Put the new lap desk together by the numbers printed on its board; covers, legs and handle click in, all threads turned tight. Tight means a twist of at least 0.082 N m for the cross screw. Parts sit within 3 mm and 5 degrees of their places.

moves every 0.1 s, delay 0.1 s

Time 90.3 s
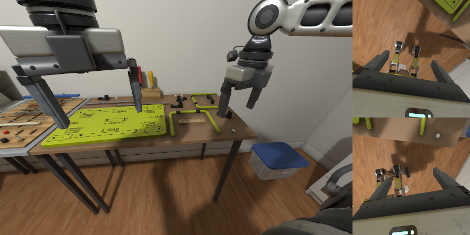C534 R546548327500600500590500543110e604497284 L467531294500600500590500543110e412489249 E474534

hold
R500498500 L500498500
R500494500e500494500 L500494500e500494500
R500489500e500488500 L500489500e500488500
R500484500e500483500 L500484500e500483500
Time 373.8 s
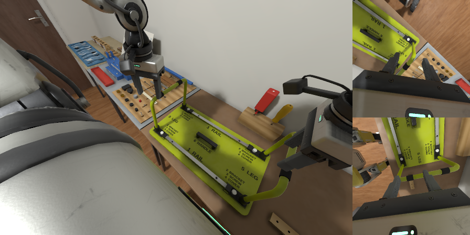C551 R564568275500600500566500575059e612516221 L477568329501600500406501533060e423473300 E541551

R500500500
hold
hold
hold
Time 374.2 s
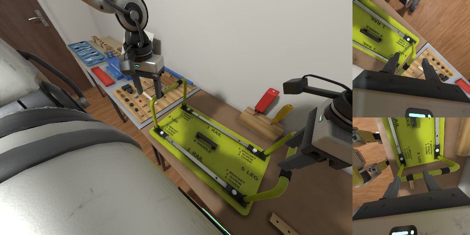C551 R565568276500600500566500575059e612515221 L477568329501600500406501533060e424473300 E541551

hold
hold
hold
hold
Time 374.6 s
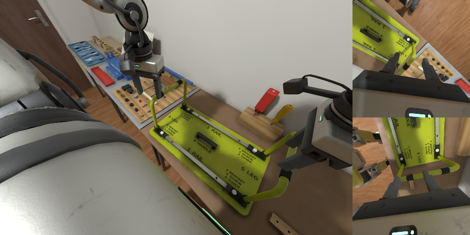C551 R565568276500600500566500575059e612515221 L477568329501600500406501533060e424473300 E541551

done
